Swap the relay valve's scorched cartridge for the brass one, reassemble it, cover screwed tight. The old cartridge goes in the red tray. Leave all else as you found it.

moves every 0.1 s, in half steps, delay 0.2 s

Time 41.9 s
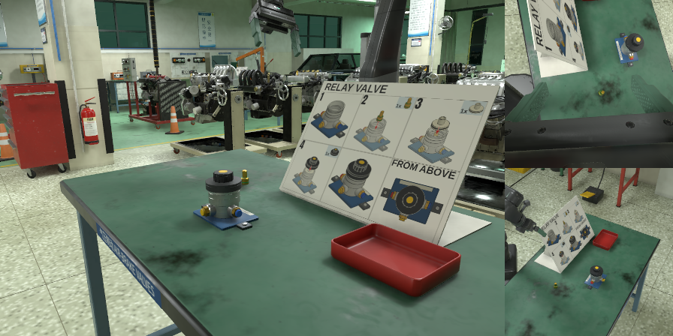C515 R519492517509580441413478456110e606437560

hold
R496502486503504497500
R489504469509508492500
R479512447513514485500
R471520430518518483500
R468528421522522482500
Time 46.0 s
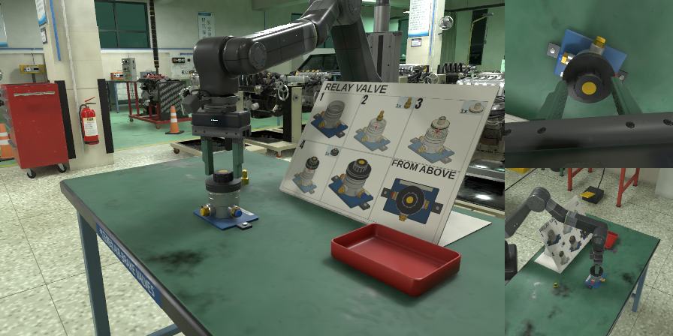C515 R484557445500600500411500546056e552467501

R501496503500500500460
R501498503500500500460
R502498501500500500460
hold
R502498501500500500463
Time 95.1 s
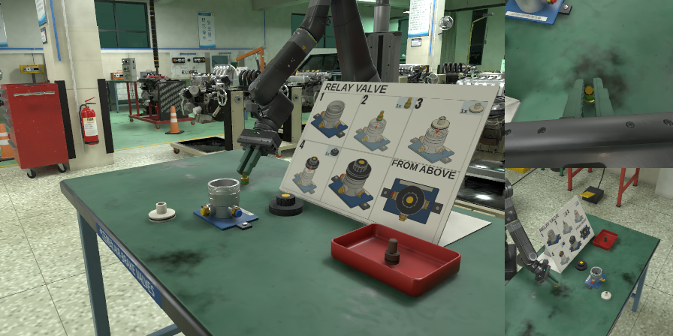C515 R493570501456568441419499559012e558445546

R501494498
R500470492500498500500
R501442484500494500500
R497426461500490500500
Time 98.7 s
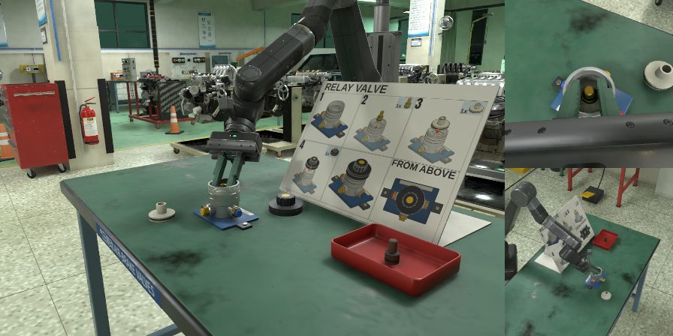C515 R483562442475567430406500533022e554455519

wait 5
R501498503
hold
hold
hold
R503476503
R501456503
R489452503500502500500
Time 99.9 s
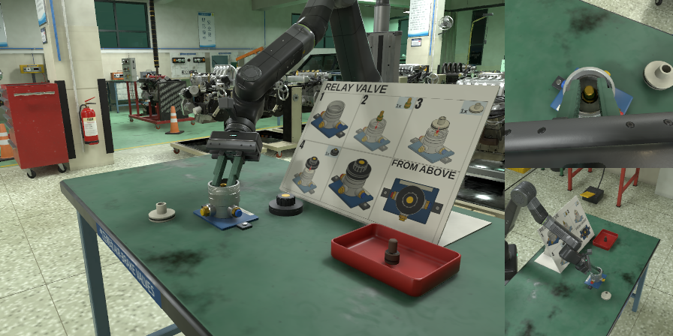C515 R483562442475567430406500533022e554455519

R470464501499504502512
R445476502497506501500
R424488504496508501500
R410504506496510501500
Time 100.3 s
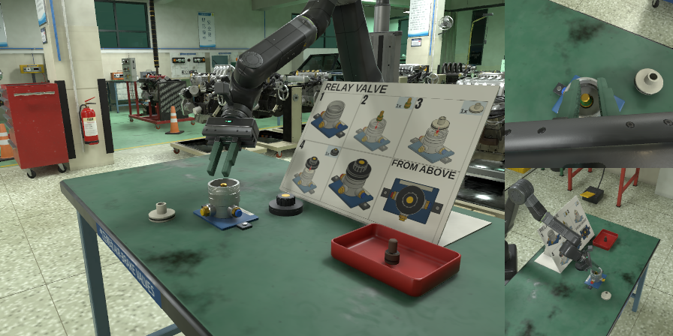C515 R480553443474567431406499534022e556453521

R408516505497510503500
R415528505497508503500
R425540504495508503500
R451544504495508503500
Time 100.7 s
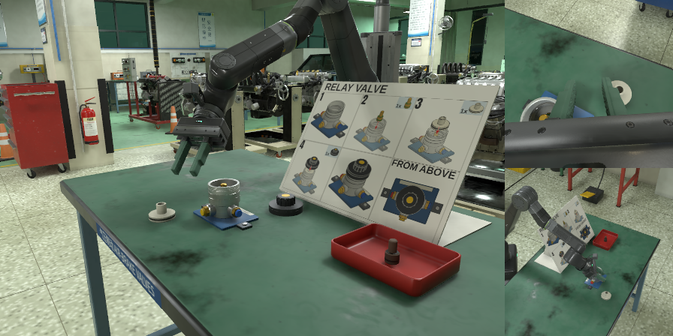C515 R462554443469565431409500541034e546459519

R476540503497506501500
R493522502
R499506502499502502500
hold
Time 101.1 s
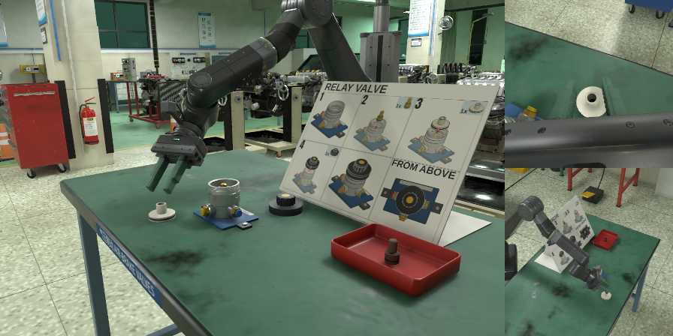C515 R450563444465563431411500545034e537467517

hold
R504516501
R504534499
R502538501
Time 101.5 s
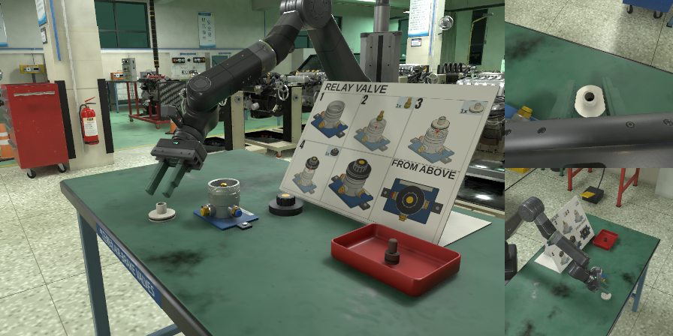C515 R449564444464563431411500546034e536468516

R502528501
R503514503
hold
hold
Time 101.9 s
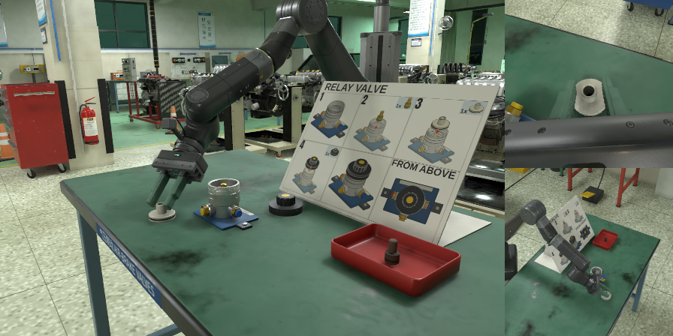C515 R450572444464563431411500546034e533471515

R502496501500500500466
hold
hold
R502498501
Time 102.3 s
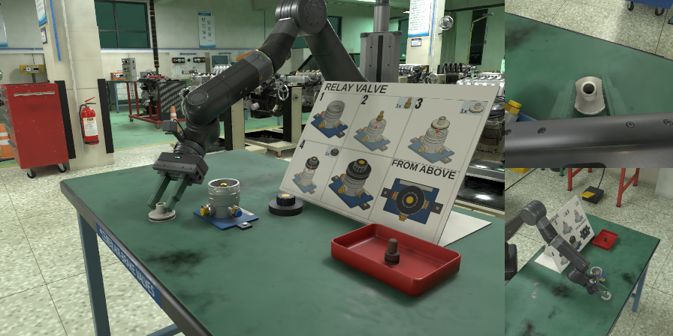C515 R450572444464563431411500546034e533471515

hold
hold
hold
hold
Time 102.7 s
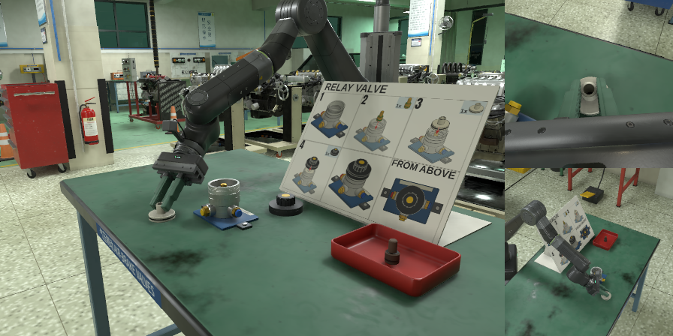C515 R450572444464563431411500546020e533471515

R506468500500498500500
R515438500500496500500
R535418500500492500500
R557418499500492500500
R574428498500492500500
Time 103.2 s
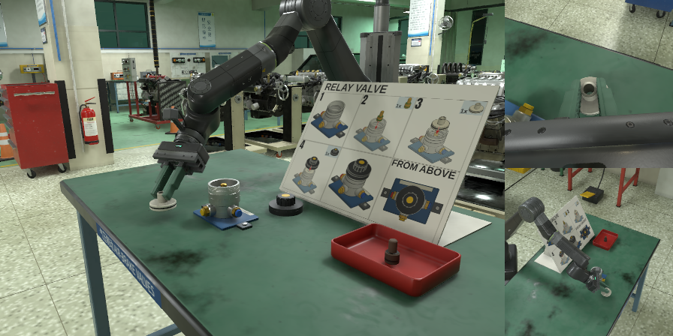C515 R452564444466563430410500544020e536468516

R589444496500490500500
R595462496500490500500
R597478497500492500500
R580500498500494500500
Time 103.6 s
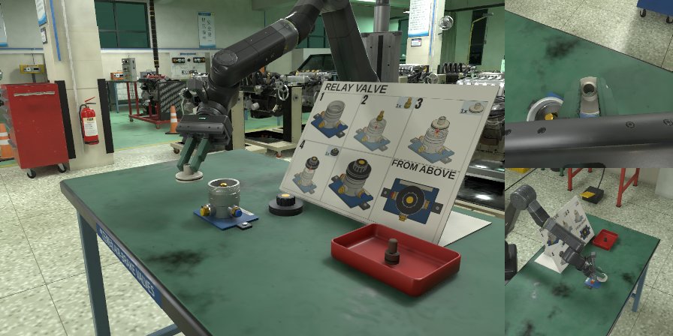C515 R468550443470563428407500538020e549457521

R555514498500494500500
R527514500
R510504501
hold
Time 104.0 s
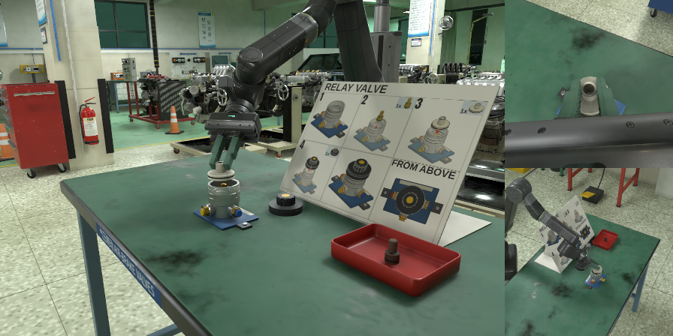C515 R483551442474563427406500534020e558451524

hold
R502508501
R502518501
R501522503
R501520503
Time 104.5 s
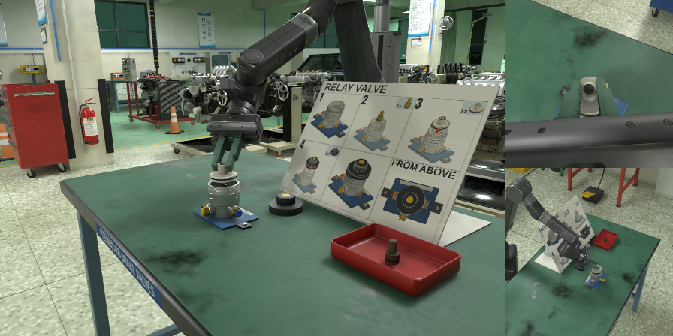C515 R484552442474563427406500533020e558451523

R502516501
R502510501
hold
hold
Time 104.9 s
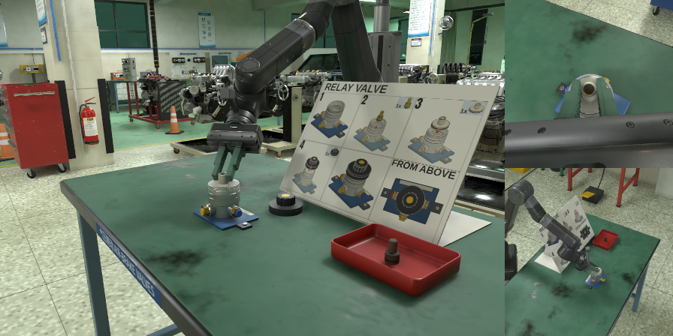C515 R483557443474563427406500534020e555453522

R502500501500500500512
hold
hold
hold
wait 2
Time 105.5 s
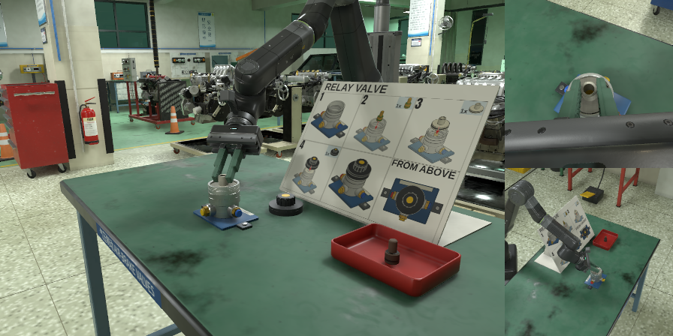C515 R483557443474563427406500534026e555453522

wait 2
R503474503
R506452502502498501500
R516454503510490501500
R525472506520480504524
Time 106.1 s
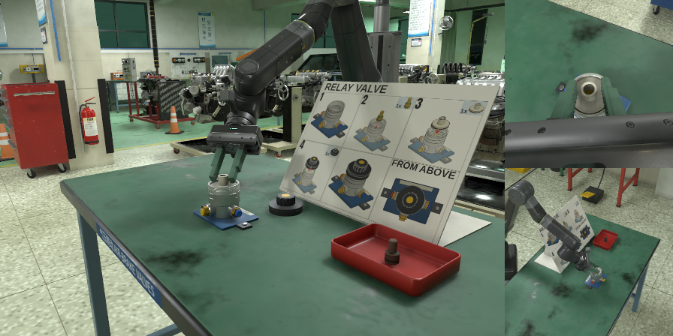C515 R483556443474563427406500534032e556453522

R535486509524476503500
R541492509526476504500
R543498509526476504500
R543502511526476504500
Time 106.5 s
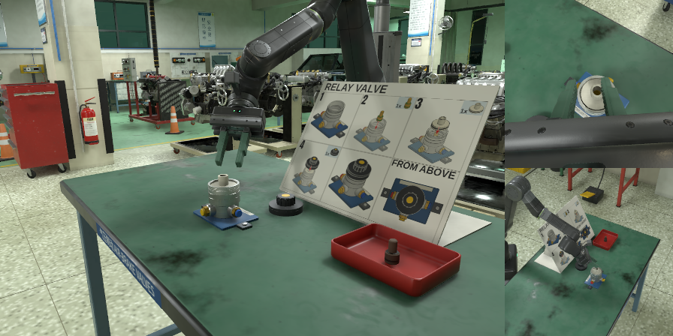C515 R488549444482571432402495521032e561450524

R543504511526474504500
R543506511526474504500
R543508511526476504500
R543512511527476502500
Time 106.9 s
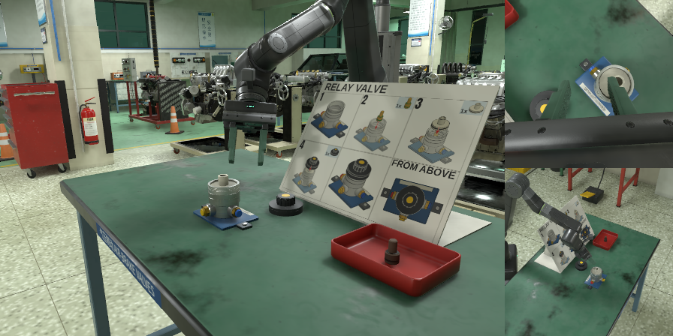C515 R497550446491583445401490501056e566448523

R540514512527474502500
R540514512524474503500
R538516512524476503500
R536520511526476504500
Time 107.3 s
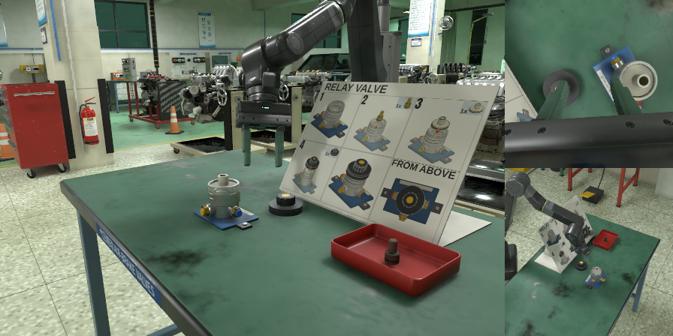C515 R506552448498592462403490480056e568448521

R534524511526474504500
R530526511526474504500
R524530512526476504500
R518530510524478503500
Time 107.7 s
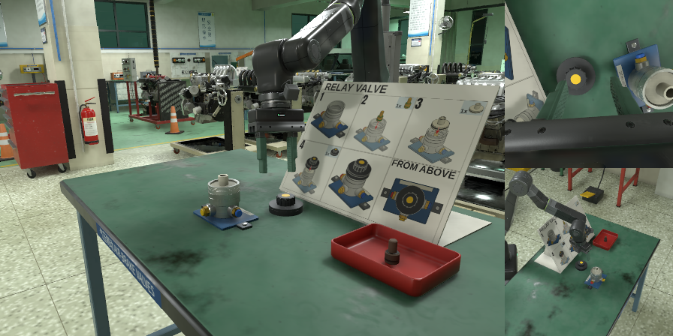C515 R513557450501598480409492460056e570450516

R510524507518482501500
R505516506512488502500
R503508503506494500500
hold
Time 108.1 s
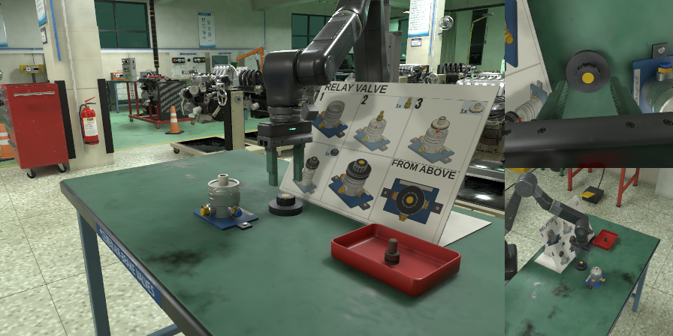C515 R517563452501600497417499445056e570453510

hold
hold
R499520502499500502500
R499540504499502502500
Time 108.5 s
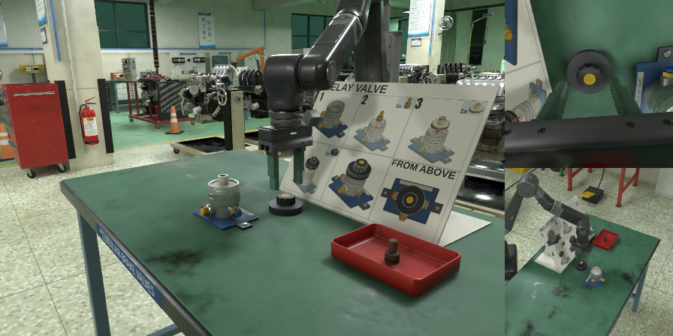C515 R517564452501600500418501443056e569454508

R499544502
R499532502
R501516503
hold
